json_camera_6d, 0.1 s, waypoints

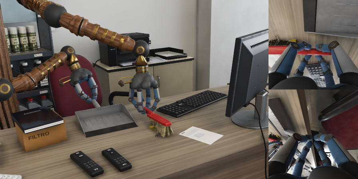R -235 51 1554, 46 89 0, 39 -21 90, 14, tips 0 -17 179, 16 0 179, 0 17 179, -17 0 179. L 52 93 1335, 9 97 23, -93 0 36, 30, tips 0 25 177, 24 1 177, -1 -24 177, -24 0 177. Camera 523, -5 -96 -28
{"right": {"position": [-0.235, 0.051, 1.554], "rotation": [-0.797, 0.409, 0.445, 0.394, -0.208, 0.895], "gripper": 0.014, "thumb": [0.000, -0.017, 0.179], "index": [0.016, 0.000, 0.179], "middle": [0.000, 0.017, 0.179], "ring": [-0.017, 0.000, 0.179]}, "left": {"position": [0.052, 0.093, 1.335], "rotation": [-0.347, 0.243, -0.906, -0.934, 0.001, 0.358], "gripper": 0.030, "thumb": [0.000, 0.025, 0.177], "index": [0.024, 0.001, 0.177], "middle": [-0.001, -0.024, 0.177], "ring": [-0.024, 0.000, 0.177]}}

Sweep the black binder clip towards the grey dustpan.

{"right": {"position": [-0.235, 0.051, 1.554], "rotation": [-0.798, 0.403, 0.448, 0.393, -0.215, 0.894], "gripper": 0.013, "thumb": [0.000, -0.017, 0.179], "index": [0.016, 0.000, 0.179], "middle": [0.000, 0.017, 0.179], "ring": [-0.017, 0.000, 0.179]}, "left": {"position": [0.027, 0.100, 1.312], "rotation": [-0.578, 0.233, -0.782, -0.814, -0.097, 0.573], "gripper": 0.015, "thumb": [-0.001, 0.014, 0.172], "index": [0.009, -0.010, 0.169], "middle": [0.010, -0.009, 0.169], "ring": [-0.012, 0.010, 0.170]}}
